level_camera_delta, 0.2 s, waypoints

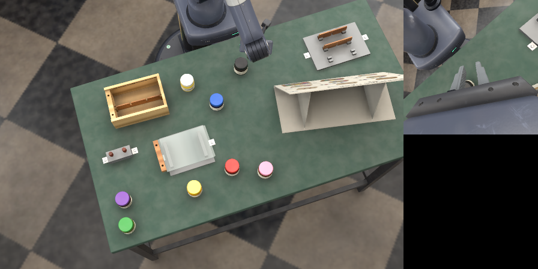R 127 1535 881, 5 82 56, 99 3 -12, 26. Base. Camera 1652, -4 94 33, 100 5 0

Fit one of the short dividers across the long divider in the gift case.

R538504512499519499500 B500500500
